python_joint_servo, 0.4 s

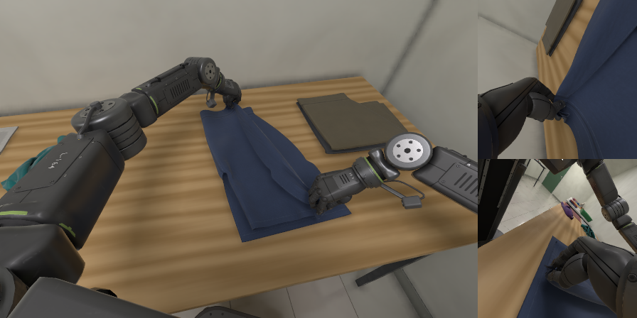R joints 67 52 -77 108 117 -67 -69, 399 -103 859, -6 16 -99, -40 90 17, 1, tips 12 28 104, 18 40 105, 2 41 107, -11 40 103, -23 40 92. L joints 76 24 -76 42 87 -46 -49, 740 203 847, 28 20 -94, -58 81 0, 0, tips 22 -47 100, 12 -55 105, 4 -31 101, -10 -41 103, -24 -43 91. Torso joints 650. Base. Head 14 50. Camera 129 18 1316, 62 15 -77, 24 -97 0
right.servo_j([1.161, 0.908, -1.349, 1.891, 2.044, -1.165, -1.200])
right.gripper.move(0.001)
right.move_thumb(0.012, 0.028, 0.104)
right.move_index(0.018, 0.040, 0.105)
right.move_middle(0.002, 0.041, 0.107)
right.move_ring(-0.011, 0.040, 0.103)
right.move_little(-0.023, 0.040, 0.092)
left.servo_j([1.326, 0.421, -1.321, 0.733, 1.518, -0.802, -0.861])
left.gripper.move(0.000)
left.move_thumb(0.022, -0.047, 0.100)
left.move_index(0.012, -0.055, 0.105)
left.move_middle(0.004, -0.031, 0.101)
left.move_ring(-0.010, -0.041, 0.103)
left.move_little(-0.024, -0.043, 0.091)
torso.move(0.650)
base.move(0.000, 0.000, 0.000)
head.move(0.243, 0.872)

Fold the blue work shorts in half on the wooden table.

right.servo_j([1.115, 0.922, -1.369, 1.912, 2.011, -1.126, -1.217])
right.gripper.move(0.000)
right.move_thumb(0.019, 0.067, 0.080)
right.move_index(0.014, 0.017, 0.091)
right.move_middle(0.005, 0.027, 0.098)
right.move_ring(-0.010, 0.038, 0.102)
right.move_little(-0.023, 0.041, 0.092)
left.servo_j([1.300, 0.447, -1.330, 0.788, 1.496, -0.780, -0.825])
left.move_thumb(0.020, -0.072, 0.080)
left.move_index(0.017, -0.032, 0.096)
left.move_middle(0.004, -0.029, 0.099)
head.move(0.241, 0.872)
